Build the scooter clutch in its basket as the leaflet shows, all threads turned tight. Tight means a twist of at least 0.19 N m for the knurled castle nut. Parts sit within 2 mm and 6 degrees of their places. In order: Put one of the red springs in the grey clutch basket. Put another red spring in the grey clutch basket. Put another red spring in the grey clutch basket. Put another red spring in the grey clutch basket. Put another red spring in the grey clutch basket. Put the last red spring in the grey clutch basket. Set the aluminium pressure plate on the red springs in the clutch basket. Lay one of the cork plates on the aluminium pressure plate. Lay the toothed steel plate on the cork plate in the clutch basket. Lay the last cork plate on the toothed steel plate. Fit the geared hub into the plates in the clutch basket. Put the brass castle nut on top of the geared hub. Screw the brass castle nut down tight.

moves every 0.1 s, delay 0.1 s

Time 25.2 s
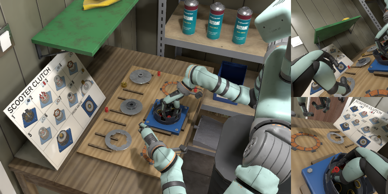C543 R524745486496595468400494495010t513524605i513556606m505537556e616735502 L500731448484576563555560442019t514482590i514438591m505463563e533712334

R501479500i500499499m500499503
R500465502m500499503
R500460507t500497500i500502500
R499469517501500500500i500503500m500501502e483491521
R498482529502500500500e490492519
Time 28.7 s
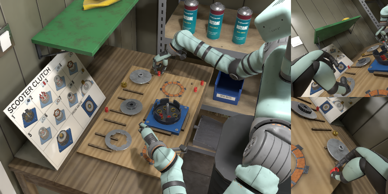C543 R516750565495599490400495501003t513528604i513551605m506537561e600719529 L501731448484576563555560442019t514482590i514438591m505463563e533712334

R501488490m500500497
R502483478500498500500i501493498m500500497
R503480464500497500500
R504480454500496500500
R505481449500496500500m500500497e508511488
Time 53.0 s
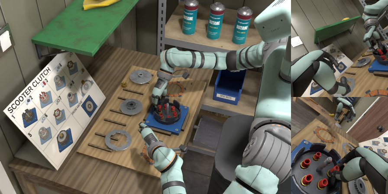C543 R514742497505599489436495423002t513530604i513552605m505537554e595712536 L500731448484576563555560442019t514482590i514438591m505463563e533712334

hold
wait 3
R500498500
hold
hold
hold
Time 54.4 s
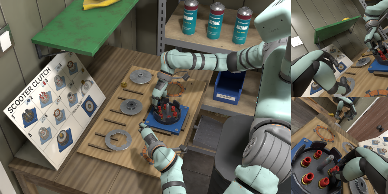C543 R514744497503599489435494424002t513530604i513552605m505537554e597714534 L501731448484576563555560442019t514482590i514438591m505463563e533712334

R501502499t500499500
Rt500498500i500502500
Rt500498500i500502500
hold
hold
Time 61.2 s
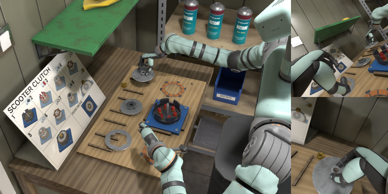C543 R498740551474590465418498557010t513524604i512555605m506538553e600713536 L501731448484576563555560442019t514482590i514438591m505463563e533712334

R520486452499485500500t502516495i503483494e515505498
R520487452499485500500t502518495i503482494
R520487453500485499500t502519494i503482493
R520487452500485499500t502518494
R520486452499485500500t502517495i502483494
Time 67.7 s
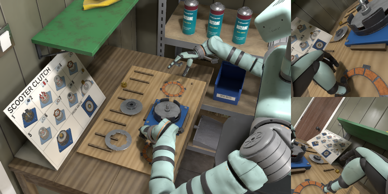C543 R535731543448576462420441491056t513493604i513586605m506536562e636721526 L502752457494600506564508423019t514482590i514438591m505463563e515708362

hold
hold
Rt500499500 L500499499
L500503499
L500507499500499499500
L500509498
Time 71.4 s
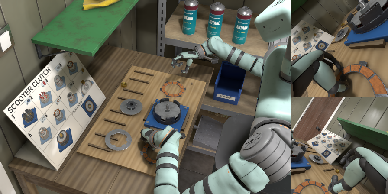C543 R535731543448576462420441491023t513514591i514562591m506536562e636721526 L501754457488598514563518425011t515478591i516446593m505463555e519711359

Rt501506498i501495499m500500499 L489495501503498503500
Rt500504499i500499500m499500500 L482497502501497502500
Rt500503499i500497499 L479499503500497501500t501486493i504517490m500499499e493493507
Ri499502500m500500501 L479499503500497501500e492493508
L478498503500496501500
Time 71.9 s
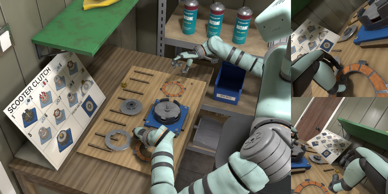C543 R535731543448576462420441491018t513517590i514559591m505536562e636721526 L493753459484597516566522428011t515478591i514446593m505463553e518710360

Ri500502501 L478499502499496501500
R501498499 L480498502499497501500
L481498502500497501500
L482499502500497501500
L482499502499497501500
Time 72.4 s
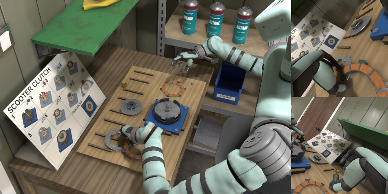C543 R535731543448576462420441491018t513518590i514561592m505536563e636721526 L480753460482598513571522433011t515478591i514446593m505462553e515707365

L482498502499497501500
L483498502500497501500
L483499502500497501500e495493509
L483499502e494492509
L488500501499499499500
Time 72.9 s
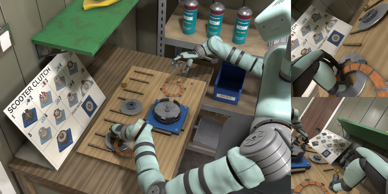C543 R535731543448576462420441491019t513518590i514561592m505536563e636721526 L471753462481597511574522436011t515478591i514446593m505462553e513705369

L493501500499498497500
L497501500499499497500t499486493
L499501499499500498500
hold
hold
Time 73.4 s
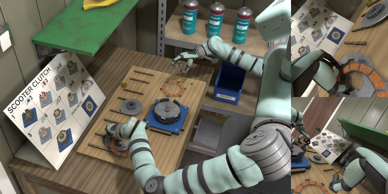C543 R535731543448576462420441491019t513518590i514561592m505536563e636721526 L468754462485598509575517437011t515477591i514446593m505462553e511703372

hold
Lt499491496i502511494
Lt500498499i500502499
Lt500501500i500499500
Lt500502500i500498500
Lt500503501i500498500
L501499499t499504500i499497500
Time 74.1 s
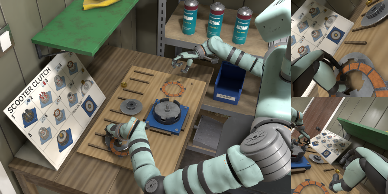C543 R535731543448576462420441491019t513518590i514561592m505536563e636721526 L468755462485598509575517437012t515478590i514445593m505462553e511703372

Lt499505500i499493499m500501503
Lt499503500i499495499m500500505
Li500497499m500500505
Lm500500505
Lm500501504
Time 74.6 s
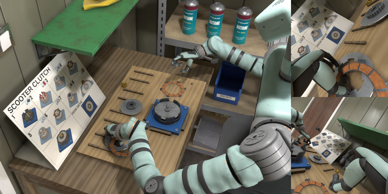C543 R535731543448576462420441491019t513518590i514561592m505536563e636721526 L468755462485598509575517437020t514483591i514438592m505462557e511703372

Lt500499500m500501504
hold
hold
L500499499503499497500
L500499499505498495500
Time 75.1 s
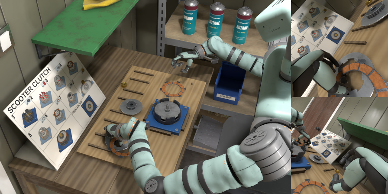C543 R535731543448576462420441491019t513518590i514561592m505536563e636721526 L468755463485598509576517437019t514482591i514439592m505464562e511703372

L500499499506497494500
L500499499506497495500
L500499499504498497500
L501499499
hold
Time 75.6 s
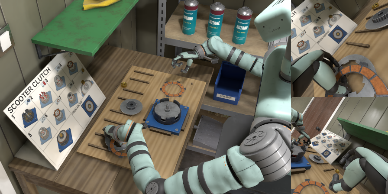C543 R535731543448576462420441491019t513518590i514561592m505536563e636721526 L468755463493598518580516442019t514482591i514439592m505464562e512704371

Lt500497500i500503500
Lt500495500i500505500
hold
Li501505500
Li501505500
Li500503500
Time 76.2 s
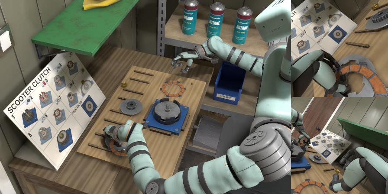C543 R535731543448576462420441491019t513518590i514561592m505536563e636721526 L468755463493598518580516442012t514478591i514443592m505464562e512704371

Lt500500499i500502499m500500499
Lt500495497i501505497m500500497
Lt501492496i502508496
Li501507497m500500497
Lt501491497i501509497m500500497
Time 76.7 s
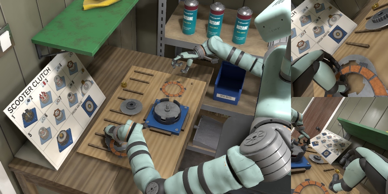C543 R535731543448576462420441491019t513518590i514561592m505536563e636721526 L468755463493598518580516442010t514477590i515446591m505463560e512704371

hold
Lm500500497
Lt500495499i501506498
Lt500498500i500504499m500500498
hold
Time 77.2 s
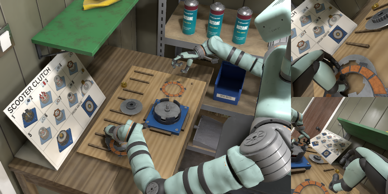C543 R535731543448576462420441491019t513518590i514561592m505536563e636721526 L468755463493598518580516442009t514476590i515446592m505463556e512704371

Lt500497499m500500501
L500498499
L500496499
L501493499i501504498m500500501
L501488499m500500501
L501486499
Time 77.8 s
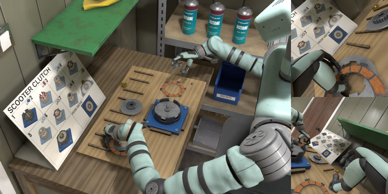C543 R535731543448576462420441491019t513518590i514561592m505536563e636721526 L468754463493598518580516442009t514477591i515446592m505463557e511704371

L501486498
L500489498
L500494499
hold
hold
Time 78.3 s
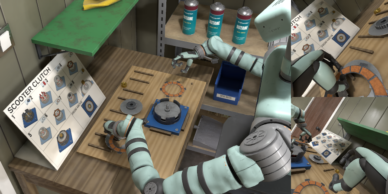C543 R535731543448576462420441491019t513518590i514561592m505536563e636721526 L468749463493598518580516442009t514477591i515446592m505463557e510702370

hold
L506496503500501499500
L512493508500502499500
L520488516500503499500
L528484524500504499500
L533482528500504499500e499497521
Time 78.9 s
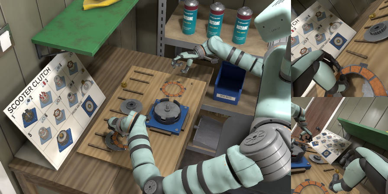C543 R535731543448576462420441491019t513518590i514561592m505536563e637721526 L473746467495598518578515440009t514477591i515446592m505463557e510702372

L534482528499504498500
L534482528499504498500
L535482529500505498500
L535481529500505498500
L535481528500504498500
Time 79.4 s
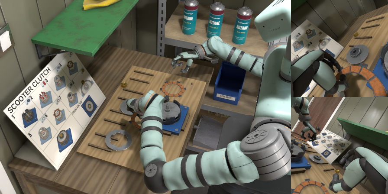C543 R535731543448576462420441491019t513518590i514561592m505536563e636721526 L491737484499599517573513433009t514477591i515446592m505463557e511701385

L534481528500504499500
L534483528500505499500e506492530
L530488525500505499500
L525495520500503498500
L516508512
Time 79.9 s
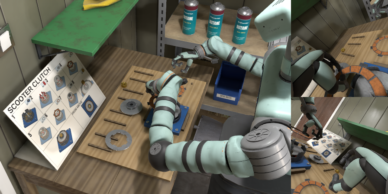C543 R535731543448576462420441491019t513518590i514561592m505536563e637721526 L510729499503599516568510427009t514477591i515447592m505463557e515698401

L507518504501501500500
L503518500
L501512499
L500505499
hold
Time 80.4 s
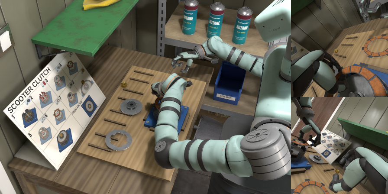C543 R535731543448576462420441491019t513518590i514561592m505536563e637721526 L514736503504598517567510426009t514477591i515447592m505463557e518701404

L501499498
Lt501497498
hold
L500500499
L501503499
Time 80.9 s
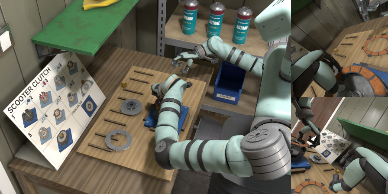C543 R535731543448576462420441491019t513518590i514561592m505536563e637721526 L514737503504598517567510426009t515477591i515447592m505463557e518701404

L501505499499499500500
L501506498
L501507498
L500508499t499498499
L500507499t499499499i500502499m500500502
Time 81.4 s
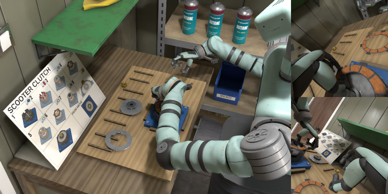C543 R535731543448576462420441491019t513518590i514561592m505536563e637721526 L514741503504599516567509427009t515476590i515447592m505463557e520703404

L501505498t499501500i499498500m500500504
Lt499503501i499496500m500500505
Lt500503501
Lt500504500i500496500
L501500499i500498500
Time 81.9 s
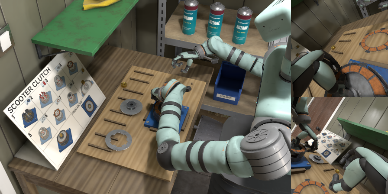C543 R535731543448576462420441491019t513518590i514561592m505536563e636721526 L514743503504599516567509427011t514476591i514443592m505464562e520703404

Lt500504500
L501499499t500504500i500501500
L501499498t500505500i500501500
hold
hold
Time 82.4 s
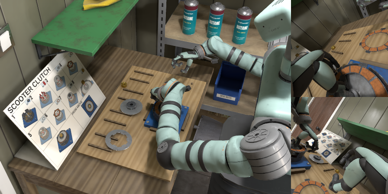C543 R535731543448576462420441491019t513518590i514561592m505536563e637721526 L514743504504599516567509426012t514478590i514442592m505463563e520703405

L502497498
L502495498
L501492498t500504500e497496500
L501489498e496495500
L501490498t500503501e498496501
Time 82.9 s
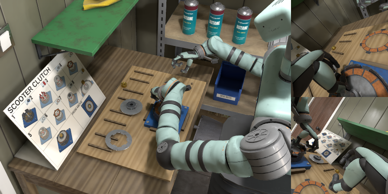C543 R535731543448576462420441491019t513518590i514561592m505536563e637721526 L514742503504599516567509427014t514480590i514442592m505463563e520702404

L501493499
L501495499
Lt500501500
hold
Lt500500499
L501497498
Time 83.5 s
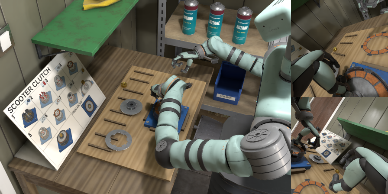C543 R535731543448576462420441491019t513518590i514561592m505536563e637721525 L514739503504599516567509426015t514481590i514442592m505463563e519701404

L501491498t501499499
L500486498500501500500
L497484495500505501500t501500501
L494486492500509501500t500499501
L491493489500513502500
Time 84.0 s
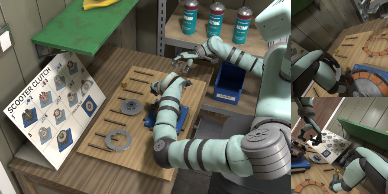C543 R535731543448576462420441491019t513518590i514561592m505536563e636721525 L513734502504599516563510423014t515480590i514442592m505463563e517700404

L489502487499517503500
L489506487499518502500
L489506487499518502500
L488505486499518503500
L488505486499519503500
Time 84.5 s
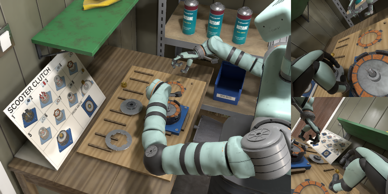C543 R535731543448576462420441491019t513518590i514561592m505536563e636721525 L507736496504599513535511407014t515479590i514442592m505463563e510696395

L489506487499519502500
L488506487499518502500
L488506486499518503500
L489506486499518503500
L489506486499518503500
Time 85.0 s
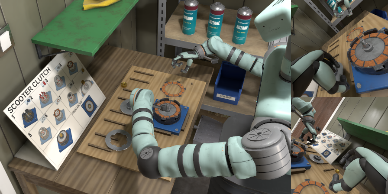C543 R535731543448576462420441491019t513518590i514561592m505536563e636721525 L500740489503600510500510400014t515479590i514442592m505463563e506691389

L489506486499519503500
L489506486499519502500
L489506487499518502500
L489506487499518503500
L489506486499519503500
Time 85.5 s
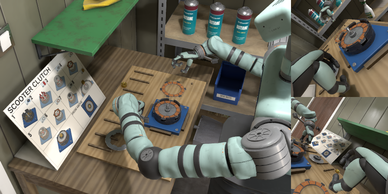C543 R535731543448576462420441491019t513518590i514561592m505536563e636721525 L493744482501600507466507406014t515479590i514442592m505463563e507692389

L489506486499519503500
L489506487499518503500
L489506487499518503500
L489506486499518503500
L489506486499517503500
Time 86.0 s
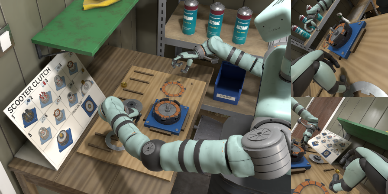C543 R535731543448576462420441491019t513518590i514561592m505536563e637721525 L486749475499600506435503424014t515479590i514442592m505463563e508692396

L490505488499516503500
L493503490499512503500
L496501493499507502500
L499499496499503501500
hold
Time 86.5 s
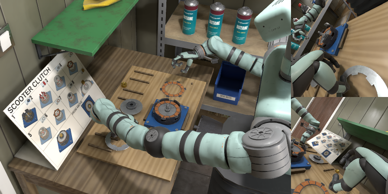C543 R535731543448576462420441491019t513518590i514561592m505536563e637721525 L482752470496600505419500441014t515479590i514442592m505463563e511688405

hold
hold
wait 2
L502498498
hold
hold
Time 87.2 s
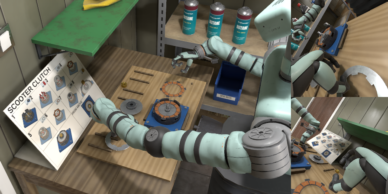C543 R535731543448576462420441491019t513518590i514561592m505536563e637721525 L482751470496600505419499441014t515479590i514442592m505463563e511688405

hold
L501503499
L501507499501501500500
L502508499
L502508498500500499500
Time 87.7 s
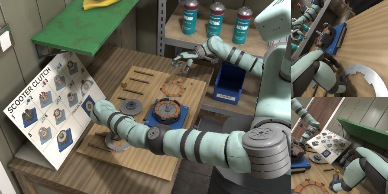C543 R535731543448576462420441491019t513518590i514561592m505536563e637721525 L482754470496600506419500441014t515479590i514442592m505463563e512688407

L502506497
L503503498
hold
L501499497
hold
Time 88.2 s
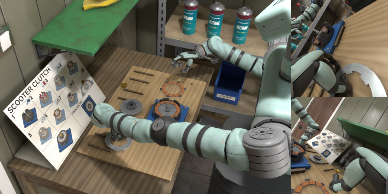C543 R535731543448576462420441491019t513518590i514561592m505536563e637721525 L482757470497600505419501441014t515479590i514442591m505463563e516686414

Lt500495500i500505500
hold
hold
Li500504500
Li500504501
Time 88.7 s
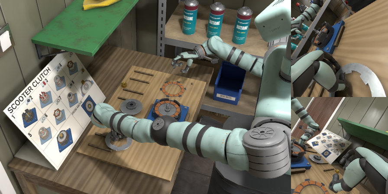C543 R535731543448576462420441491019t513518590i514561592m505536563e636721525 L482757470497600505419500441007t515475590i515447591m505463563e516686414

Lt500499500i500504501
Lt500500499i500502499
Lt500498498i500502498m500500498
Lt501496498i501504498
Lm500500498
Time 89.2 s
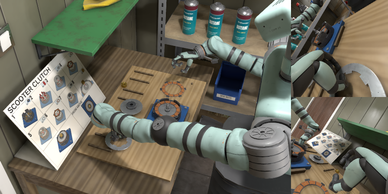C543 R535731543448576462420441491019t513518590i514561592m505536563e636721525 L482757470497600505419500441005t514474590i515449591m505463562e516686414

Lm500500498
hold
Li500503499
hold
hold
L501497499e498503494
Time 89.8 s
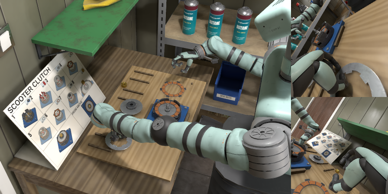C543 R535731543448576462420441491019t513518590i514561592m505536563e636721525 L482757470497600505419500441005t515474590i515450591m506463559e516686414

L501494499e494504489
L501489499e492502485
L502485498
L502485497
L502487498
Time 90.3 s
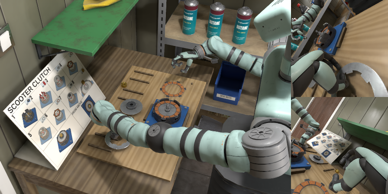C543 R535731543448576462420441491019t513518590i514561592m505536563e637721525 L482753470497600505419500441005t515474590i515450591m506463559e511688406

L501492499
L501496499
hold
L501498498
hold
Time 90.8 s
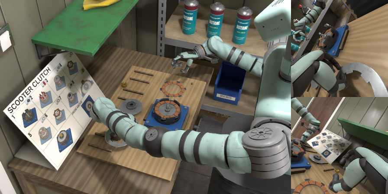C543 R535731543448576462420441491019t513518590i514561592m505536563e637721526 L482750470497600505419501441005t515474590i515450591m506463559e510688405

hold
L506495502500498500500
L514491508500496500500
L523485517501492500500
L532481523501489499500
L537478527501488499500
